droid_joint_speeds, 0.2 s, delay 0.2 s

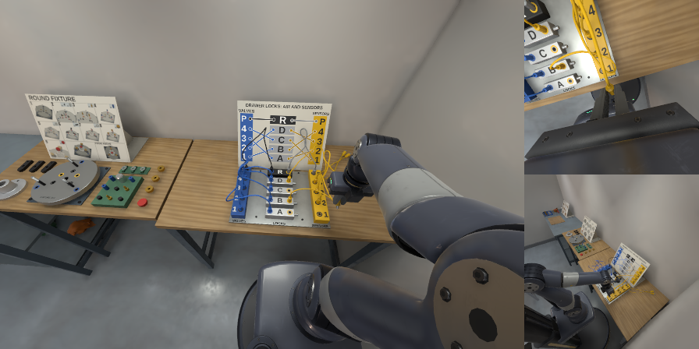R joints 14 -4 116 0 63 -13, 318 -63 181, 9 -2 -100, -2 -100 2, 13. Torso joints 502. Base. Camera 16 158 662, 63 4 -78, 6 -100 0

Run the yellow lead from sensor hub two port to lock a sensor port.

[-0.66, -0.31, 0.31, -0.47, -0.39, 1.47, 1.00, 0.000, 0.000, 0.000, 0.00]
